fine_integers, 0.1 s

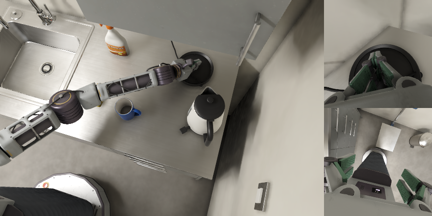R 351 22 1323, 0 0 -100, 0 -100 0, 112. L 618 965 956, 48 67 -57, 82 -57 1, 0. Camera 689 384 2035, -14 29 -95, 95 30 -5
35123,2185,132262,31409,11,-13,11191,61805,96452,95570,-21791,-11445,-11503,0

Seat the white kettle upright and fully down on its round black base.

35169,2254,132245,31400,10,-35,11194,62668,97548,95289,-21212,-11644,-11741,16
